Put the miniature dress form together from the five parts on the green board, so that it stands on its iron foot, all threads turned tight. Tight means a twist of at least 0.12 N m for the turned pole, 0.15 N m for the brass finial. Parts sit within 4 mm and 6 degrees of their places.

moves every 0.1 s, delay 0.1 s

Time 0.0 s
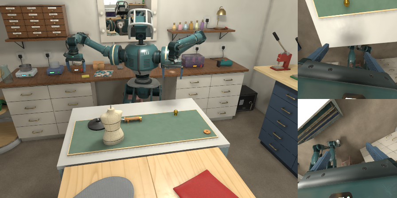C527 R364630620500600500401500513110e357582695 L541630584500600500401500514110e592570638

hold
R500498500 L500498500
R500493500e500493500 L500493500e500493500
R500486500e500485500 L500485500e500485500
R500479500e500479500 L500479500e500479500
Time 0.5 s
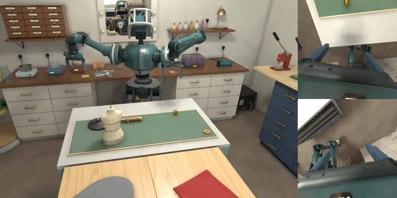C527 R364628620500600500401500513110e357581695 L541627584500600500401500514110e592569638

R500474500e501477500 L500475500e499477501
R500475500e501477500 L500475500e499478501
R500478500e500479500 L500478500e500480500
R500480500e500480500 L500480500e500480500
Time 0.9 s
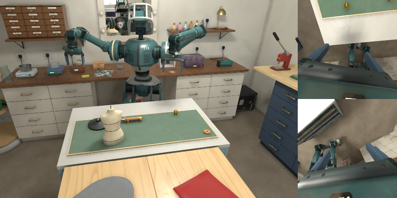C527 R364617620500600500401500513110e357572695 L541617584500600500401500514110e592559639

R500480500e500480500 L500481500e500480500
R500480500e500480500 L500480500e500480500
R500481500e500480500 L500481500e500480500
R500481500e500480500 L500480500e500480500
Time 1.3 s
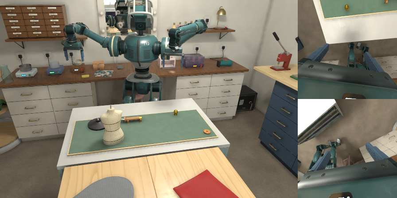C527 R364608620500600500401500513110e357563695 L541608584500600500401500514110e592551639

R500481500e500480500 L500481500e500480500
R500481500e500481500 L500481500e500480500
R500483500e499482500 L500483500e501481499
R500487500e498484500 L500487500e501483498
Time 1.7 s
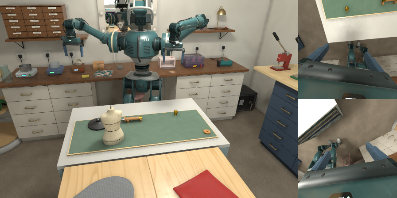C527 R364601620500600500401500513110e357554695 L541601584500600500401500514110e592542639

R500494500 L500494500
hold
hold
hold
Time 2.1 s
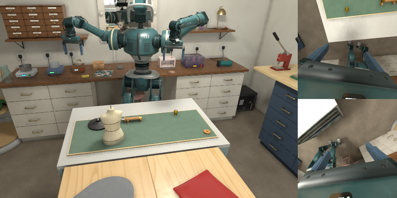C527 R364598620500600501401500513110e356551695 L541598584500600500401500513110e592538638

hold
hold
B504497493
B512491480
B521484464
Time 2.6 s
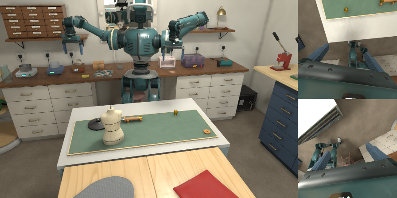C527 R362598621500600500401500515110e356551695 L539598583500600500401500515110e592538637

B529477451
B535471440
R499500500 B539467432
B541466428
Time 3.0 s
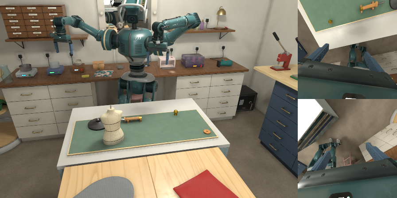C527 R340598630500600500405500530110e347551703 L509598564500600500405500530110e573538613

B541466428
B539468431
B535471438
B529476448
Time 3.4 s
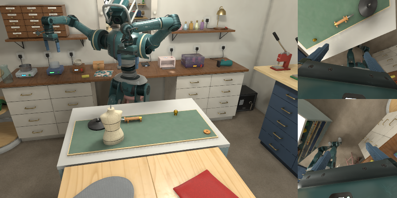C527 R313598646500600500413500549110e335551717 L464598547501600500413501549110e537538582

B522482461
B514489476
B505496491
hold
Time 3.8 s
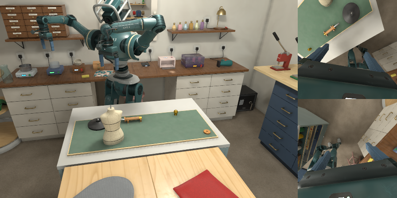C527 R302598657500600500418500558110e330551726 L442598543501600500418501558110e513538567

hold
hold
hold
hold
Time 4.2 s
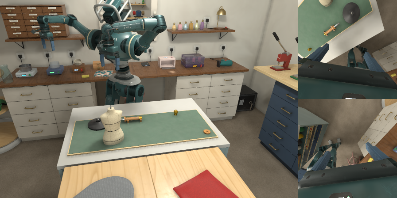C527 R302598657500600500418500558110e330550726 L443598543500600500418500558110e514538567

hold
hold
B497503495
B491509484
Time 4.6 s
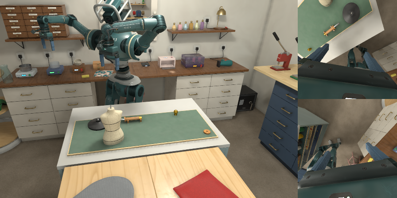C527 R302598657500600500418500558110e330550726 L443598543500600500418500558110e513538567

B486516473
B485517471
B490511481
hold
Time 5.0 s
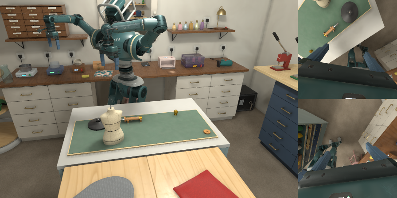C527 R311597668500600500423500563110e342550734 L443597544500600500423500564110e514538564

hold
hold
hold
hold
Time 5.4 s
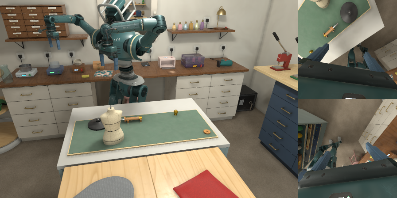C527 R310598668500600500423500564110e344551735 L442598544500600500423500564110e514538563

hold
hold
hold
hold
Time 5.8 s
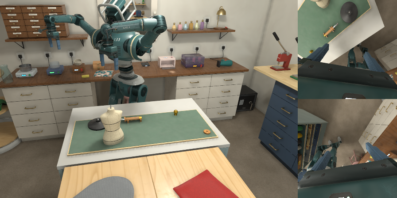C527 R310598668500600500423500564110e344550735 L442598544500600500423500564110e514538563

hold
L503500497
L509500491499499500500
L518501483498498500500
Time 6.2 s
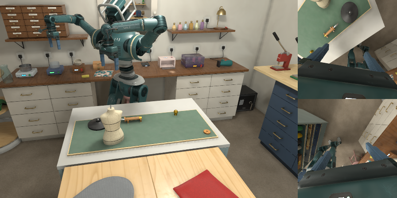C527 R310598668500600500423500564110e344550735 L442598544500600500423500564110e515538563

L527502476497498500500e520510504
L537504471497497499500e526514505
L545508468497497499500e530520505
L551515468498497498500e532526505
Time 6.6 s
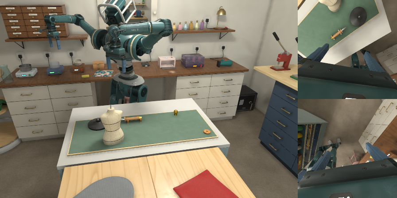C527 R310598668500600500423500564110e344551735 L456599533501600496421503561110e523543564

L555523470499498497500e533533505
L556531474500500497500e531540504
L553540479502502496500e527546503
L547549486505504495500e521551501
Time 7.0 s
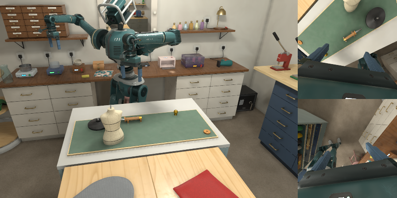C527 R311598668500600500423500564110e344550735 L479610521504600496420506560110e537557566

L536555492507507495500e513553498
L524558498508510495500e506554495
L512560502508514494500e497555492
L499558505508517494500e488555490
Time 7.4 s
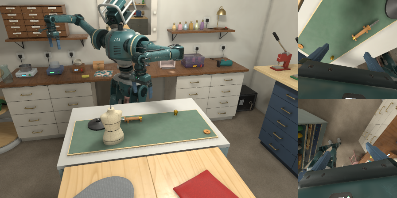C527 R311598668500600500423500564110e344550735 L492633519510599506428503569110e543580566

L488554507508519494500e482551489
L480546507506520494500e477543488
L475537507505521494500e474536488
L472529506504520494500e472530488
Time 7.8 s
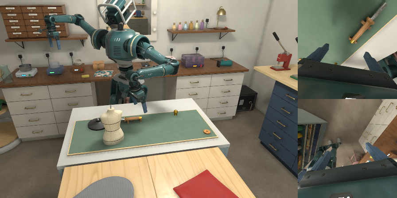C527 R311598668500600500423500564110e344551735 L487655521521597512451500587110e536601561

L472522505502518495500e472524489
L475516504501516496500e475518491
L479511503501513496500e480512493
L484507502500509497500
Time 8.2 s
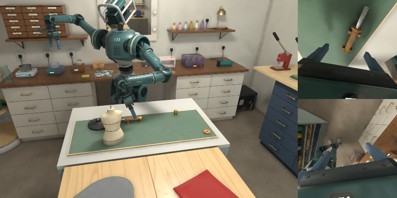C527 R311598668500600500423500564110e344551735 L475664523531595509475499597110e525612557

L491504501500505499500
L497502500500502500500
L499500500
hold
hold
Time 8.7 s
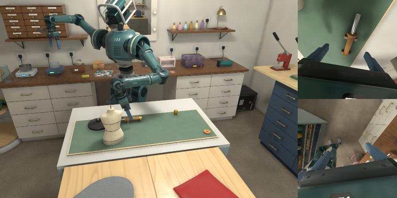C527 R311598668500600500423500564110e344551735 L472665524534594506482500598110e520614555

L502503501500500500460
L504507502500500500460e505495501
L506511503500500500460e507492500
L507513503500500500460
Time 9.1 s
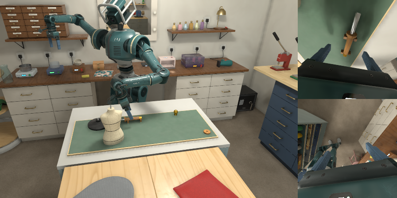C527 R311598668500600500423500564110e344550735 L473667524533594506482500598094e521613555

L507515502500500500460
L507515502500500500460
L506514501500500500462
L505513501
